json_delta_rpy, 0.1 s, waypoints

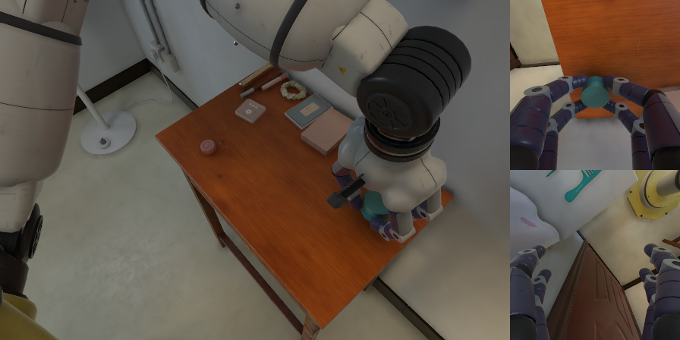R 344 -648 208, 0 0 -100, 0 100 0, 202, tips 29 -117 235, 29 116 235, -29 116 235, -29 -116 235. L 679 397 63, 14 8 -99, -49 87 0, 28, tips 30 27 233, 29 -27 233, -29 -27 233, -29 28 234. Camera 474 119 652, -4 55 -84, 99 -8 -9

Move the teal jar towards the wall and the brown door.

{"right": {"position": {"x": 0.3, "y": 0.3, "z": 0.1}}, "left": {"position": {"x": 34.4, "y": 57.5, "z": 0.0}, "rotation": {"roll": -0.1, "pitch": 0.2, "yaw": 4.1}, "grip": 0.07, "thumb": {"thumb_x": -0.5, "thumb_y": -9.2, "thumb_z": -3.3}, "index": {"index_x": 0.0, "index_y": 14.9, "index_z": -5.7}, "middle": {"middle_x": 0.0, "middle_y": 15.3, "middle_z": -5.1}, "ring": {"ring_x": 0.0, "ring_y": -17.0, "ring_z": -5.4}}}
